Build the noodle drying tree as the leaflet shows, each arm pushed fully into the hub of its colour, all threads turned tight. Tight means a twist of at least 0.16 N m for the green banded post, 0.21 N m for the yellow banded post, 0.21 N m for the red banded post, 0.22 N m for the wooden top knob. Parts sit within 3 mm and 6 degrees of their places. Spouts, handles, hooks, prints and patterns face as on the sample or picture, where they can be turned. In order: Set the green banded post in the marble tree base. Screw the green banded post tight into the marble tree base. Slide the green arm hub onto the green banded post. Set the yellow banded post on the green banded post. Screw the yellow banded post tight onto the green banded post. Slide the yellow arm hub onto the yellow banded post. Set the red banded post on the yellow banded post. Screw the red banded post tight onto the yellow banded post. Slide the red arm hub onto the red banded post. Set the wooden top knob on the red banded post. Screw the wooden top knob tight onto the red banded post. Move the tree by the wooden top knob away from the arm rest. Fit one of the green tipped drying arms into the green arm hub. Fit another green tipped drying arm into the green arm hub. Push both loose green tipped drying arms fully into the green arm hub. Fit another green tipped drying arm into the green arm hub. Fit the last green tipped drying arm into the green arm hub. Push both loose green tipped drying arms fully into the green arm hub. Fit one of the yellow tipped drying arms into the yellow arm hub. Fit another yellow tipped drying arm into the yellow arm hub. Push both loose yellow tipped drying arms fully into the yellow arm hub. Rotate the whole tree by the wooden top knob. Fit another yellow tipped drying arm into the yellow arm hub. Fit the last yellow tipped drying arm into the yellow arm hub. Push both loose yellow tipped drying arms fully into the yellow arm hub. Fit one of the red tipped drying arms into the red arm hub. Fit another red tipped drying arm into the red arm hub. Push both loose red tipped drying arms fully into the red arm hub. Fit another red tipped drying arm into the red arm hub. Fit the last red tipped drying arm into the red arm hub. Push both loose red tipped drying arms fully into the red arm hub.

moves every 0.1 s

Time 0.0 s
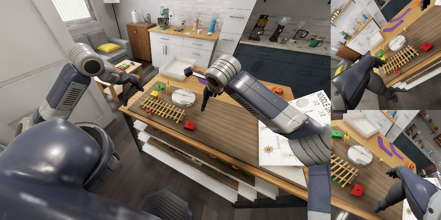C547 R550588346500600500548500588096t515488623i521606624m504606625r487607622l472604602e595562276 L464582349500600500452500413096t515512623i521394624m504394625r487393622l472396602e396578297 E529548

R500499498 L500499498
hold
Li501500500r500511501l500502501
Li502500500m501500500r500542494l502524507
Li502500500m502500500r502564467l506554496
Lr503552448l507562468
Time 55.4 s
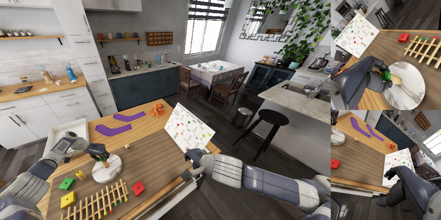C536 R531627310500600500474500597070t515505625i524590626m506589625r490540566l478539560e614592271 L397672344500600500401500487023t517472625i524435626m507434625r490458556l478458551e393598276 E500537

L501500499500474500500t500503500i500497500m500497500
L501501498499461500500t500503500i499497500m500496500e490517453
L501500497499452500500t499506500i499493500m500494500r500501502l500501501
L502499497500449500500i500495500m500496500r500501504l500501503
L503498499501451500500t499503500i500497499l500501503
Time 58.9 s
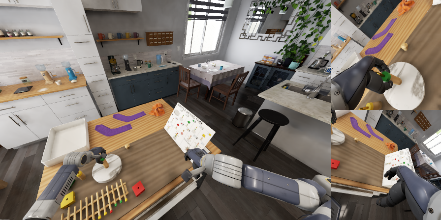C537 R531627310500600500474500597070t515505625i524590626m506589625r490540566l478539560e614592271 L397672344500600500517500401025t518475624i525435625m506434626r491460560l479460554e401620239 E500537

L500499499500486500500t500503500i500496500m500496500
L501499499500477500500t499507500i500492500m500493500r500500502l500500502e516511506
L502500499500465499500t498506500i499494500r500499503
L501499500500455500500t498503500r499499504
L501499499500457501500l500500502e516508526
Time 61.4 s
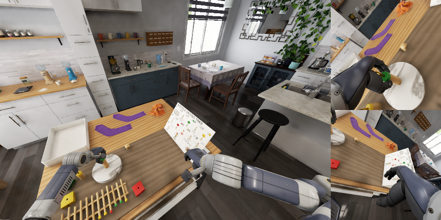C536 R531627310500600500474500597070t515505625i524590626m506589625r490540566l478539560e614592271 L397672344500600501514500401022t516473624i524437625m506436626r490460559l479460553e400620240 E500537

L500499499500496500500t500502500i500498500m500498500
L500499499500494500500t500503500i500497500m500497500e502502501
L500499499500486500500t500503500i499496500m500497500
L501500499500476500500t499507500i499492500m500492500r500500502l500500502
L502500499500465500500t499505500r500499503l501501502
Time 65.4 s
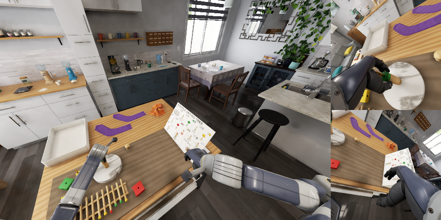C536 R531627310500600500474500597070t515505625i524590626m506589625r490540566l478539560e614592271 L397672344500600501584500446026t516474625i524434626m506434626r490460566l479461560e414628250 E500537

L500499499500503500500i500505500m500505500
L501500499500512500500t500490498i499504499m500504498r500500499l500500499e495498493
L501500499500523500500t501475493i498509497m500509496r500500497l500500497
L501500499500537500500t502468489i498512495m500512494
L501499499500547500500t501470489i498513495r500500497e477488479
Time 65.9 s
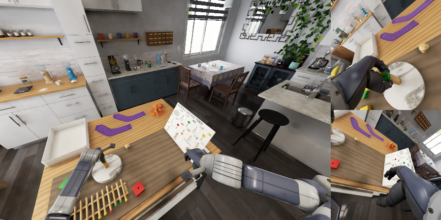C537 R531627310500600500474500597070t515505625i524590626m506589625r490540566l478539560e614592271 L397672344500600500562500421021t518472624i523436625m506435625r490460563l479461558e411627244 E500537

L500499499501544500500t499472490r500500497l501499498
L499499499501535500500t496471488i498515495m499515493l501499498
L499499499500521500500t493471488r500500497l501499498
L498499499500508500500m500515493r500500497l500500498
Lt491472488l500500498
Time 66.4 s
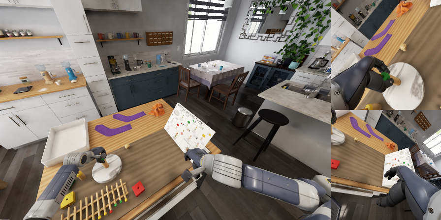C537 R531627310500600500474500597070t515505625i524590626m506589625r490540566l478539560e614592271 L398672344500600501513501401017t523469624i523439624m505436624r490460559l479460554e400620239 E500537

Li498512496r500499497l500500498
Lt492475490i499510497m500513495
L497498498500497500500t495489497i499504499m500506498r499500500
L497498498500494501500t500501500i500499500m499500500r500501502l500500501
Lt500502500i500498500m500498500
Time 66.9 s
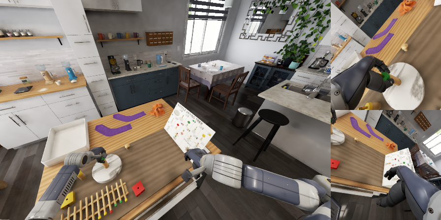C537 R531627310500600500474500597070t515505625i524590626m506589625r490540566l478539560e614592271 L398672344500600501518501402020t524471624i524437625m506434625r490460558l478460553e402621239 E500537

L498499499499498500500t500503500i500497500m500497500
L498499498t499503500i500497500m500496500
Lt495511500i500489500m500490500r500500502l500500502
L500491499t492512500i500487500m500492500r500500503
L501479499t493508500i500490500r500500504
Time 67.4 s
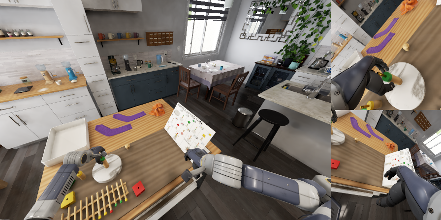C536 R531627310500600500474500597070t515505625i524590626m506589625r490540566l478539560e614592271 L397669344500600500519500402043t519482624i524424625m506425625r491460561l478460555e402621240 E500537

L501468499i500497500r500500504l500500502e489491502
L500462499i500499500m500498500e486488503
L490468496500496500500t499500500l500500502e489490501
L476479492500491500500t499502500i500498500m500497500r499500502l501501503e493494498
L461490488500485500500e496497494
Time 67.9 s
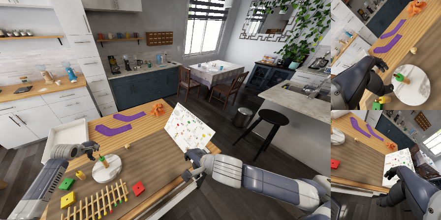C536 R531627310500600500474500597070t515505625i524590626m506589625r490540566l478539560e614592271 L390654342500600500528500404048t516484624i524422625m506422625r490460566l479460559e396616239 E500537

L449498485500481500500t499503500i500498500m500498500r500500501l500501501e498498493
L445502484500479500500t500503500i500497500m500497500e498498495
L445503483500478500500e498498497
L451508483500478500500t500503500i500497500m500497500l501500500
L456514483500477500500
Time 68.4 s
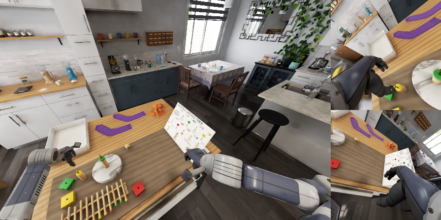C536 R531627310500600500474500597070t515505625i524590626m506589625r490540566l478539560e614592271 L361657334501600500564500423055t515488624i524418625m506418625r490460566l479461559e396616237 E500537

L462522483500477501500t500504500i500496500m500496500
L468528483500476501500t500502500i500498500m500498500e506505504
L475534482500475500500t500505500i500495500m500495500
L480540481500475500500t500502500i500499500m500499500
L485545481500475501500t500506500i500495500m500495500
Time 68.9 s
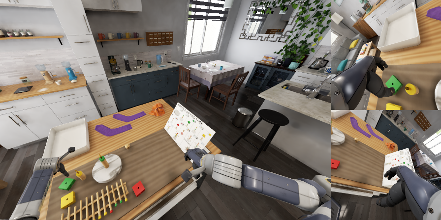C536 R531627310500600500474500597070t515505625i524590626m506589625r490540566l478539560e614592271 L346676324501600500592499461064t515493624i524414625m506414625r490460566l479461559e400620240 E500537

L489545483500477501500t500502500i500499500m500499500
L493537486500481501500t500504500i500496500m500495500e505503513
L496526490500486501500i500497500
L498514494500492501500
Lm500499500
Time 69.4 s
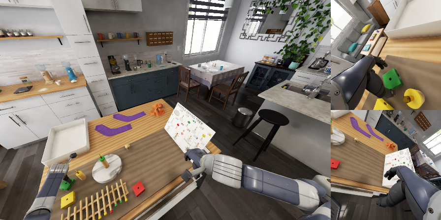C537 R531627310500600500474500597070t515505625i524590626m506589625r490540566l478539560e614592271 L342691318500600500599500487073t515497624i524409625m506408625r490460566l479461559e404622245 E500537

L501499498500500500500t500501500
hold
L501500499
L501506499
L502514498t500497500i500504500m500503500
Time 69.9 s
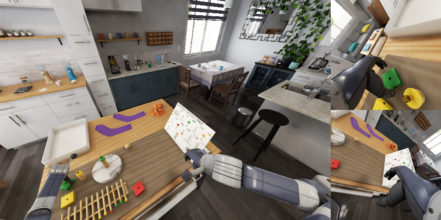C536 R531627310500600500474500597070t515505625i524590626m506589625r490540566l478539560e614592271 L342693318500600500599500487074t515498624i524409625m506408625r490460566l479461559e404622246 E500537

L502518498t500494500i500506500m500505500
L501517498i500506500m500505500
L501511498t500495500i500506500m500505500
L501504499500500499500t500495500i500506500m500505500
Lt500495500i500505500m500505500
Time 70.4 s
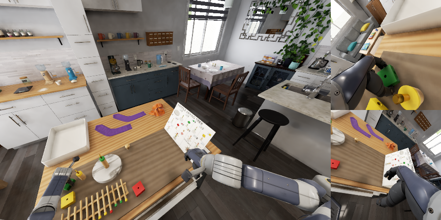C537 R531627310500600500474500597070t515505625i524590626m506589625r490540566l478539560e614592271 L343700318501600500599499487058t515490624i524418625m506416625r490460566l479461559e405622248 E500537

Lt500495500i500500501m500505500
Lt500501500i500498500m500505500
Lt500501500i500501500m501500500
Lt500494500i499504500m500502500r500500499
Lt501485499i499508500m500504499r500500497l500500498
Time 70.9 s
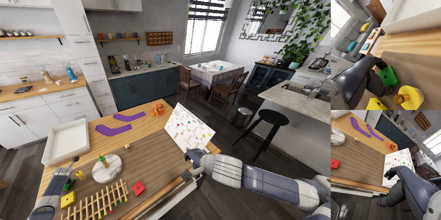C536 R531627310500600500474500597070t515505625i524590626m506589625r490540566l478539560e614592271 L343700318501600500599499487054t515488624i524419626m506419625r490460566l479461559e404622248 E500537

L501498499t501481498i499509499m500508498
L501490499m500509498r500500497l501500497
L501480499t500483498i499511499m500510498r500500497
L501471500500504500500r500500497l501500498e496499489
L503466502500508500500r500500497l500500498e495498486
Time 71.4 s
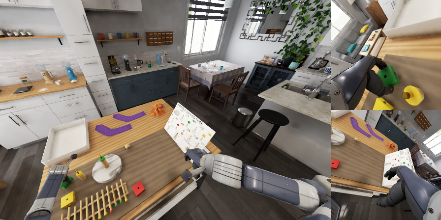C537 R531627310500600500474500597070t515505625i524590626m506589625r490540566l478539560e614592271 L343690318501600500598499483051t515486624i523420626m506420625r491460561l480461555e404622245 E500537

L506459504500515500500t501483498i500510499r500500497l500500498e495498483
L509452507500521500500e494496482
L511449509500524500500r500499497l500499498e491492484
L513450510500525500500e488489487
L518456511500522500500e488490491
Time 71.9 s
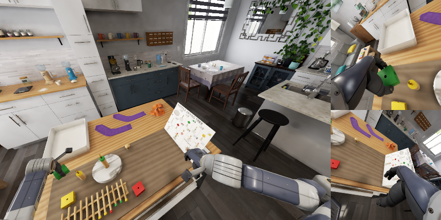C536 R531627310500600500474500597070t515505625i524590626m506589625r490540566l478539560e614592271 L348667323500600500586500448051t515486624i524420626m507420625r491460558l479460553e400619236 E500537

L524463512500519500500r499499499l500499499e490491496
L531471514500516499500e493494500
L538477516500513499500e496497504
L544484517500510500500r500498499l500499499e500501508
L548489518500508500500e503503511
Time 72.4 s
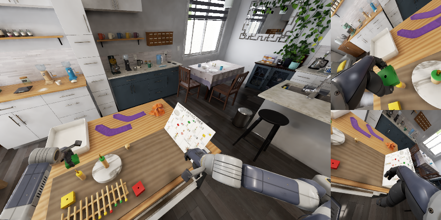C536 R531627310500600500474500597070t515505625i524590626m506589625r490540566l478539560e614592271 L368652332500600500567500425051t515486624i524420626m507420625r490458556l478458551e397617236 E500537

L550492519500506499500e503503514
L551492518500506500500e503502517
L549492518500506500500e502501518
L545493517500506500500e502500520
L533500512500504500500e503501514
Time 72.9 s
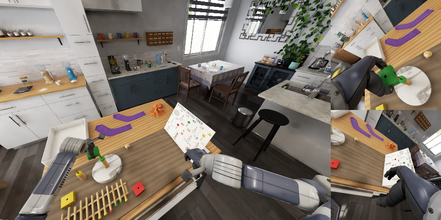C537 R531627310500600500474500597070t515505625i524590626m506589625r490540566l478539560e614592271 L392648342500600499558499419051t515486624i524420626m507420625r490457556l478458551e399618245 E500537

L519507506500502499500e504503507
L508507501t502483497e503503502
Le501501500
hold
hold
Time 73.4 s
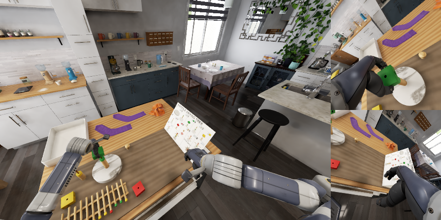C536 R531627310500600500474500597070t515505625i524590626m506589625r490540566l478539560e614592271 L398651344501600499557499418051t515486624i524420626m507420625r490457556l478458551e400619246 E500537

L499504500502499500500
L498508500503499500500
L499510499502499499500
L500511499501499499500
L500511499501499500500
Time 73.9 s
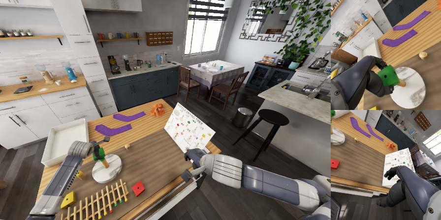C537 R531627310500600500474500597070t515505625i524590626m506589625r490540566l478539560e614592271 L397656344502600502558501419051t515486624i524420626m507420625r490457556l478458551e403621244 E500537

L500511499
L500512499
L500512499
L501512498e501502498
L500512499
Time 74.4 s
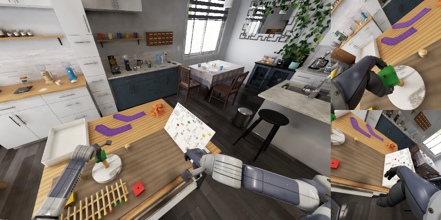C536 R531627310500600500474500597070t515505625i524590626m506589625r490540566l478539560e614592271 L397663344502600503559501419051t515486624i524420626m507420625r490457556l478458551e405623243 E500537

L499507499
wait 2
Lt501491499i499505499m500505499
Lt500501500i500501500m500501500
Lt500501500i500498500m500498500
Lt500502500i500497500m500497500
Lt500503500i500496500m500496500
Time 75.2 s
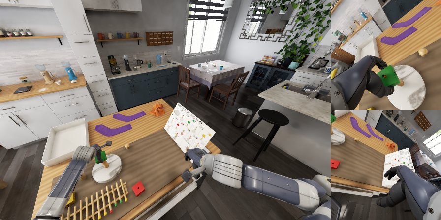C537 R531627310500600500474500597070t515505625i524590626m506589625r490540566l478539560e614592271 L397664344502600503559501419056t515489624i524418626m507418625r490457556l478458551e405623243 E500537

Lt500507500i500492500m500493500r500501502l500501501
Lt500509500i500491500m500492500r500503503l500500503
Lt500506500r500502506l500501503
Lr500501504l501502506
Lr500500503
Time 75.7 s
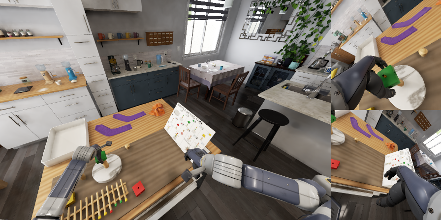C537 R531627310500600500474500597070t515505625i524590626m506589625r490540566l478539560e614592271 L397664344502600503559501419073t515497624i524409626m507409625r490460561l478459555e405623243 E500537

Lr500500502l500500503
Lr500500502l500500502
L501492499r500500502
L501481498r500500502
L498471497500498500500t500498501i500502500m500501500r500500502
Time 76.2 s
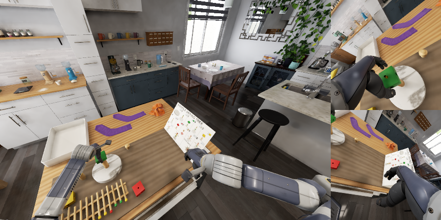C537 R531627310500600500474500597070t515505625i524590626m506589625r490540566l478539560e614592271 L397662344502600503559501419074t515498624i524408626m507409625r490460564l478460559e405623243 E500537

L493464494500494500500r500500502l500501501
L481473489500489500500t500494500i500504500m500505500e490492503
L465495483499482500500t500496500i500504500e496497497
L452513479499478501500t500496500i500504500m500505500e502502493
L449522477499477501500t499496500i500504500m500505500e504503493
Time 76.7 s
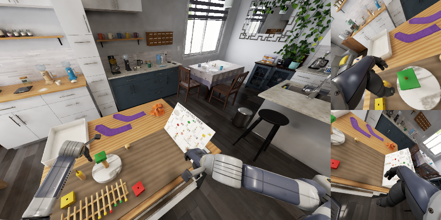C536 R531627310500600500474500597070t515505625i524590626m506589625r490540566l478539560e614592271 L382653337500600502577501437064t516492624i524413626m507414625r490460566l478461560e402621242 E500537

L452526478499478500500i500504500m500505500
L458530481499480500500t500496500i500505500m500505500
L469530485499484501500t500496500i500505500m500505500
L482526491499489501500t500496500i500505500m500505500
L491517495500494501500t500496500i500505500
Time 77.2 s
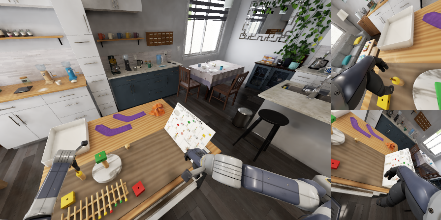C536 R531627310500600500474500597070t515505625i524590626m506589625r490540566l478539560e614592271 L362669329500600500594500466050t515487624i524420626m507422625r490460566l478461560e405623242 E500537

L497507497t500501500i500501500m499500500
L500500499500499500500t500495500i500503500m500502500r500500499l501500499
L501499499t500498500i500501500m500501500r499500500l501500500
Lt500494499i499504499m500503499l500500499
L501506499t500499500i499500500m500499500l500499500e499499499
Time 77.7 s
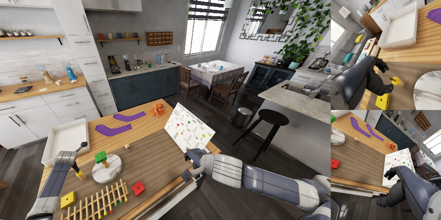C536 R531627310500600500474500597070t515505625i524590626m506589625r490540566l478539560e614592271 L361670328500600500595500468043t515482624i524424625m506425625r490460566l479461559e405623242 E500537

L502517498t500501500i500499500m500499500e502501499
L502526498t500502500r501500500e505504500
L502529498t500501500e506504502
L502528499t500495500i500505500m500504500e505503503
L501526499e504502504
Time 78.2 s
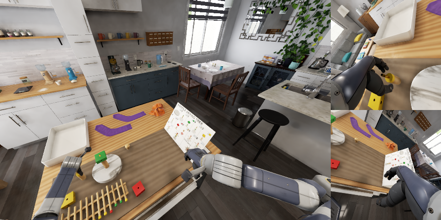C536 R531627310500600500474500597070t515505625i524590626m506589625r490540566l478539560e614592271 L362682328500600500595500468044t515483624i524424625m506424625r490460566l479460559e407625243 E500537

L501519499i500505500m500504500l500501500
Lt500496500i500505500m500504500
L500500499t500496500i500505500m500504500
Lt500496500i500505500m500504500
Lt500496500i500505500m500504500
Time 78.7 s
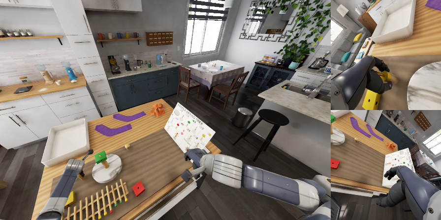C536 R531627310500600500474500597070t515505625i524590626m506589625r490540566l478539560e614592271 L362689328500600500595500468028t515475624i524433625m506431625r490460566l479461559e408625244 E500537

Lt500496500i500505500m500504500
Lt500501500i500500499m500504500
Li500499500m500502501
Lt501493498i499504499m500501499
L501494499t501486497i499507499m500503498r500500497l501499498
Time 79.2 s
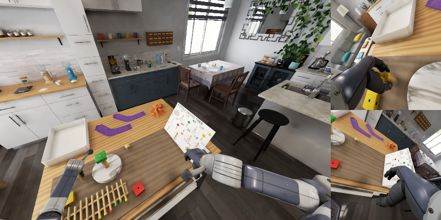C536 R531627310500600500474500597070t515505625i524590626m506589625r490540566l478539560e614592271 L362689328500600500595500468026t515475624i524434625m506434626r490460566l479461559e408625244 E500537

L501483499t500489498i499506499m500502499
L501474499i499506499m500504499l501499497
L502468500500499500500t501490498i499507498r500500497
L506462501500497500500t501489497i499508498m500505498l500500498e492495502
L510455503500494500500t502487497m500506498r500500497l500500498e489492506
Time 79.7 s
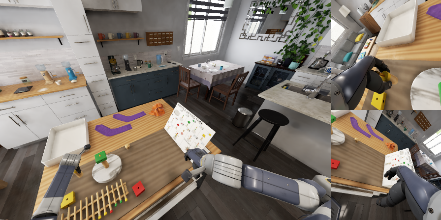C536 R531627310500600500474500597070t515505625i524590626m506589625r490540566l478539560e614592271 L363675329500600500595500470023t515473624i524435626m506434625r491460562l479460556e406624243 E500537

L514453505500493499500t502485496i499508497r499500497l500500498
L519454508500492499500l500500498
L526458511500490500500r500499497l500499498
L533463513500489500500i499508498r500499498l500499498
L538467515500488500500e496488535
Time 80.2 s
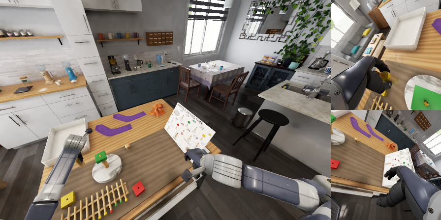C536 R531627310500600500474500597070t515505625i524590626m506589625r490540566l478539560e614592271 L375651334500600501599500487023t515473624i524435625m507434625r490459558l479459553e403620253 E500537

L540470517500488500500e498485540
L537474516500489500500m499506497r500499499l500499499
L531480513499490500500
L527483511500492499500e499482529
L521488508500494499500m500506498r499499499e486473522
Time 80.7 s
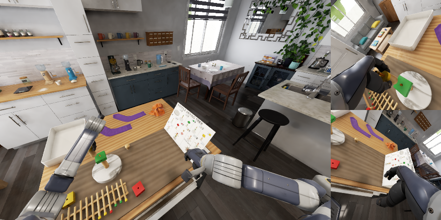C537 R531627310500600500474500597070t515505625i524590626m506589625r490540566l478539560e614592271 L394639342500600501600500507023t515473624i524436625m506435625r490458556l478458551e403613271 E500537

L513498504500496500500e489481514
L506504501500497500500
hold
L501500499
hold
hold
